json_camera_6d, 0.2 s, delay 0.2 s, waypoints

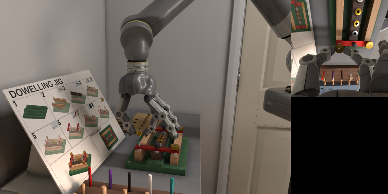R -19 96 746, 2 97 25, 97 4 -23, 22, tips 0 -24 175, 30 111 167, 0 21 178, -30 110 167. Base. Camera 1243, 2 -97 -23
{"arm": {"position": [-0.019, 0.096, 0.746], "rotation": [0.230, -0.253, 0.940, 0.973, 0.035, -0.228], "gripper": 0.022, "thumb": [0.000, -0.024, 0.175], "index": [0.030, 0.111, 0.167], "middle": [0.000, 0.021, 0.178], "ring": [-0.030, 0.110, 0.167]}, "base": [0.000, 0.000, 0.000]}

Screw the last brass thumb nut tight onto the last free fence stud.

{"arm": {"position": [-0.019, 0.121, 0.752], "rotation": [0.229, -0.343, 0.911, 0.972, 0.034, -0.232], "gripper": 0.008, "thumb": [0.000, -0.022, 0.175], "index": [0.030, 0.111, 0.167], "middle": [0.000, 0.017, 0.177], "ring": [-0.030, 0.110, 0.167]}, "base": [0.000, 0.000, 0.000]}
